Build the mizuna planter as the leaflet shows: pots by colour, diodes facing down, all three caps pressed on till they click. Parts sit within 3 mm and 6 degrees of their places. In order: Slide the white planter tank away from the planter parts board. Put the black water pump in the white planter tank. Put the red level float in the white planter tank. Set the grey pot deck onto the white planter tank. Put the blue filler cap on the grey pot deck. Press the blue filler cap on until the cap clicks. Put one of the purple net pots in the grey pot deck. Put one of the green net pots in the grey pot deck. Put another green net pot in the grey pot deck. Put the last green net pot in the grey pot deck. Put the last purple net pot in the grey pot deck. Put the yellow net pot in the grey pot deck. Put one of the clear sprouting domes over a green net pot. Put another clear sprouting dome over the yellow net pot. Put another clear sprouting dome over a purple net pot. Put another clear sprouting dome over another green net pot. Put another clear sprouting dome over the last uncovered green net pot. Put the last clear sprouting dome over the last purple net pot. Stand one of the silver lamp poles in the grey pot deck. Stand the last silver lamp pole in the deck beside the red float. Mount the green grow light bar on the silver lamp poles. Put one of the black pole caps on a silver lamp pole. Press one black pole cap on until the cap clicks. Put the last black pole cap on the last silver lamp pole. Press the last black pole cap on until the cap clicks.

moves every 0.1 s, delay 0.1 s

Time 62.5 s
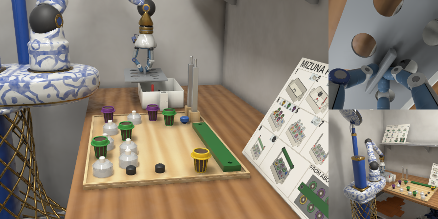C515 R483560629496600501599503513004t500484646i504504645m494504644e423443621

R527500494
R526500495500499499500e516510504
R522500495e512509503
R516499497e509506501
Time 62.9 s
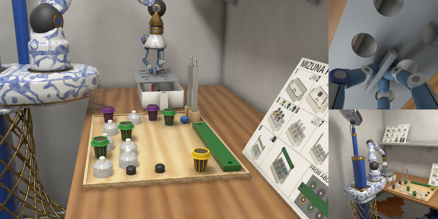C515 R493560627497600501599503515004t500484646i504504645m494504644e430447622

R511500497e507504500
Re503501500
R501499499
hold
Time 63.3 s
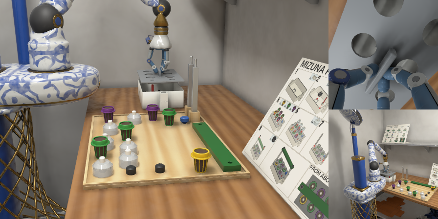C515 R497561626497600501599503515004t500484646i504504645m494504644e434449622

hold
R500505500500500499500
R500511500
R500514499
